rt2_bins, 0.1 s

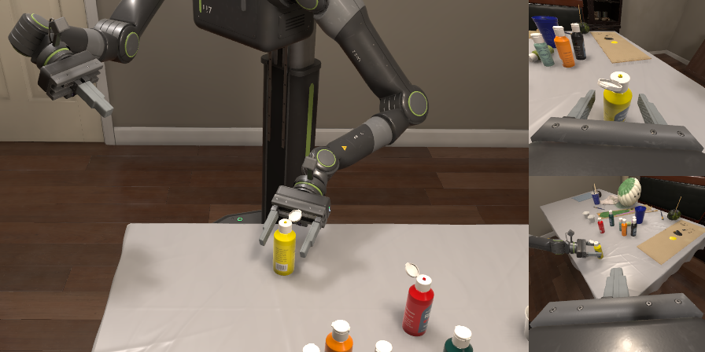R 609 175 1069, -15 85 -50, 98 17 0, 0. L 440 484 827, 88 32 -34, 34 -94 0, 75. Camera 1137 1095 1575, -61 -58 -54, -70 72 1

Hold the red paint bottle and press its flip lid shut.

0 128 128 128 128 128 128 255 128 128 128 128 128 128 81
